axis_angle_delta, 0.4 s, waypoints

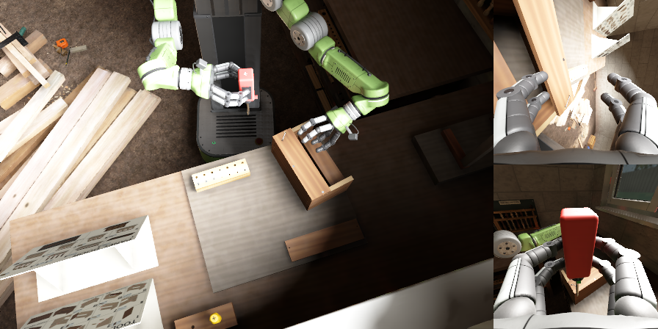R 470 64 1286, 9 99 -14, 100 -9 1, 35, tips 18 -22 144, 18 28 147, -18 28 147, -18 -22 144. L 529 279 1040, 38 -77 -52, 6 -54 84, 90, tips 18 56 147, 18 -50 147, -18 -53 147, -18 52 147. Base. Camera 1091 74 2208, -38 -1 -92, 2 100 -2

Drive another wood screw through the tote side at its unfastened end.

right position: 1.7 -9.8 2.0; rotation: -0.01 0.01 -1.00 14.2; gripper: 2.0; thumb: 0.1 3.6 -2.1; index: 0.0 -5.5 -3.6; middle: 0.0 -5.4 -3.5; ring: 0.0 4.8 -3.1
left position: -0.8 -2.1 -0.5; rotation: 0.93 0.00 -0.37 17.4; gripper: 6.0; thumb: 0.0 -1.2 -0.1; index: 0.0 2.0 -1.6; middle: 0.0 1.9 -1.5; ring: 0.0 -1.9 -1.6
base: 0.0 0.0 0.0
